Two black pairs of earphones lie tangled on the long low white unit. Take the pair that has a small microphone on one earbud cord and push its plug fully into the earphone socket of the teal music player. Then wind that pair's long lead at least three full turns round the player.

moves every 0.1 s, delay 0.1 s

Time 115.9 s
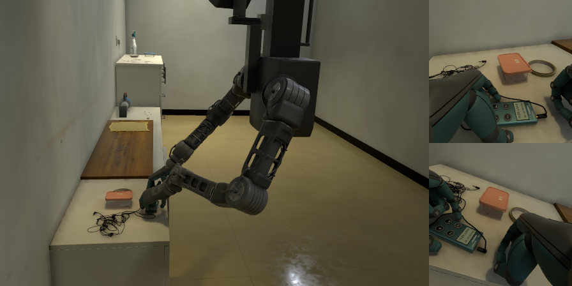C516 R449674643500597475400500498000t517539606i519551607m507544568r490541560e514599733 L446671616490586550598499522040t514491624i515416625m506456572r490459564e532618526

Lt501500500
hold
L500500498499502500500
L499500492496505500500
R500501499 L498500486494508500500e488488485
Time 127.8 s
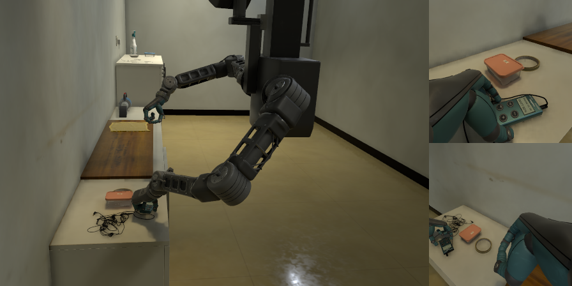C516 R438609696519590461410500457000t517540604i520551606m507544564r490542558e531543757 L441672612508588547599500484035t515487624i515419626m506456574r490460566e517605518

Rt500501499i501500500m500500497 L500506501
Rt500498500i500502501r500501498
Ri498503502m500501501r500500501 Lt500499500
Rm500500503r500499502
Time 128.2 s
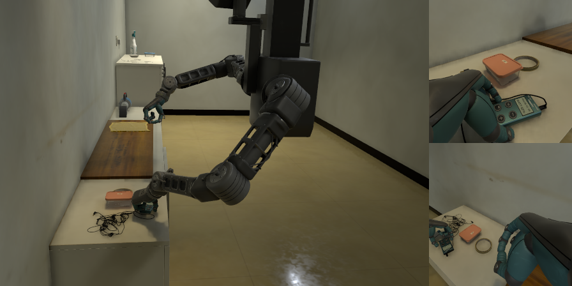C516 R438609695519590461410500457000t517539604i521552606m507544562r490543555e531543757 L441672613507588547599501484035t515488624i515421625m506456574r490460566e517605518

Rt501506497i501494497m499500505r500498504 Li499498500
Rt502514492i502487491r500499502 L502504500
Rt503518489i503484488m499500500r500501500 L502502500i499497500
Rt502513492i501489492m500500497r500501497 L502501499t499498500
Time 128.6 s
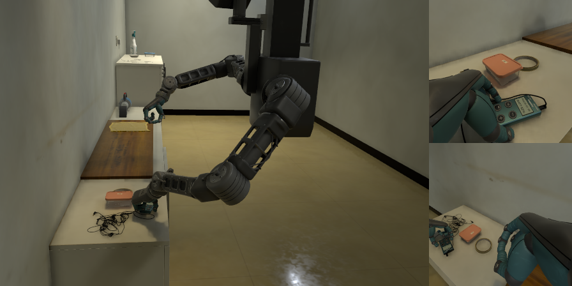C516 R438609695519590461410500457000t517541604i521550606m506544567r490542559e531543757 L441672613507588547599501484035t515488624i515420625m506456574r490460566e517606518

Rt502508495i502493495
Rt502503498i502497498m501500497r500501498 Lt499500500
Rt501498501i501502501m500501497r500501498 Lt500501500
Rm500501499r500501500
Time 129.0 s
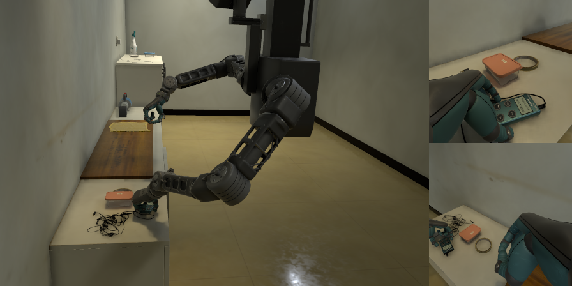C516 R438609696519590461410500457000t517540604i521551606m507545562r490543555e531543757 L441672613507588547599500484034t515487624i515419625m506456574r490460566e517605518

Rm500500502r500499502 Lt500495500i500504500
Rt501502499i500498499m500499505r500498504 Li500505500
Rt502510495i502491494
Rt503516489i503485488m500500502r500500501 Lt500496500i500505500
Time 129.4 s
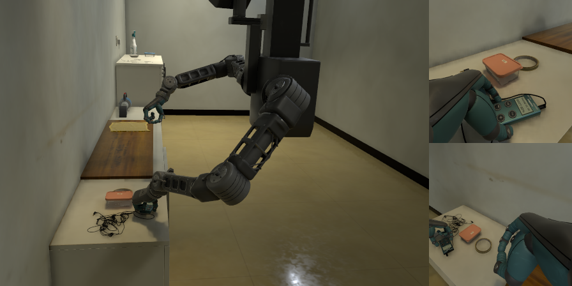C516 R438609696519590461410500457000t517540604i520551606m506544566r490542559e531543757 L441672613507588547599500484029t515483624i515422625m506456574r490460566e517605518

Rt503515491i504487490m500501498r500501498 Lt500496500i500505500
Rt502510494i503491494m500500497 Li500505500
Rt501505497i502495497m500500497r500501498 Lt500493499i500508499m500500499r500500499
Rt500500499i501499499m500500497r500501498 Lt501484497i502517497m500500497r500500497
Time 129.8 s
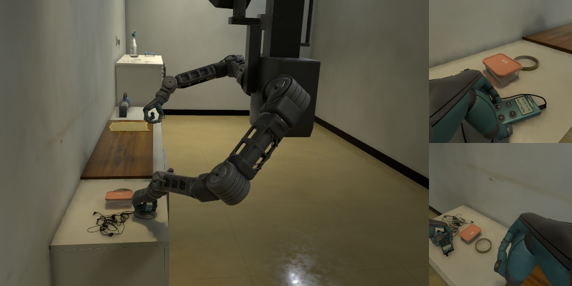C516 R438609696519590461410500457000t517541604i519551606m506545564r490543557e531543757 L441672613507588547599500484027t515482625i515423626m506456574r490460566e517605518

Rt500497501i501502501m500501498r500501498 Lt502474493i503526493
Ri499502501m500500501r500499501 Lm500500497r500500497
Rm500499504r500498503 Lt502474493i503527493m500500497r500500497
Rt501506497i501494496m500499505r500498504 Lm500500497
